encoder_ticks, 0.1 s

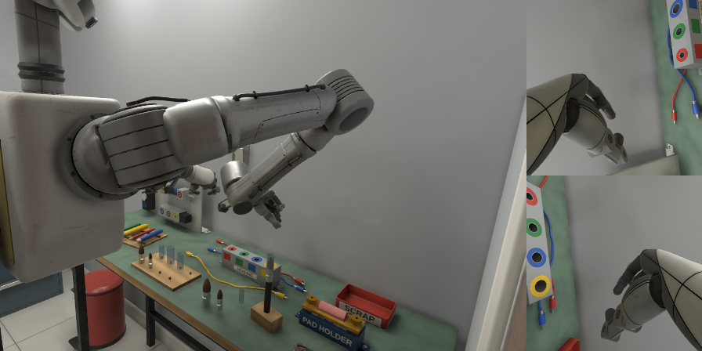R joints 99 47 -126 130 22 -81 85, 605 -164 217, 35 -57 -74, 87 50 3, 13, tips 16 30 122, 18 72 123, 7 47 80, -11 43 71. L joints 60 51 -80 136 8 -94 36, 587 154 250, 51 54 -67, -72 69 0, 13, tips 16 -30 122, 18 -72 124, 7 -47 80, -11 -44 71. Torso joints 808. Base. Camera -172 -627 567, 80 56 -22, 58 -81 6
3179,2583,617,3531,2297,1129,3019,13,16,30,122,18,72,123,7,47,80,-11,43,71,2728,2631,1143,3590,2139,982,2462,13,16,-30,122,18,-72,124,7,-47,80,-11,-44,71,808,0,0,2048

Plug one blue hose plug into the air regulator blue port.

3135,2558,656,3485,2354,1076,3062,13,16,30,122,18,72,123,7,47,80,-11,43,72,2727,2631,1142,3590,2137,982,2463,13,16,-29,122,18,-72,124,7,-47,81,-11,-44,71,809,0,0,2048
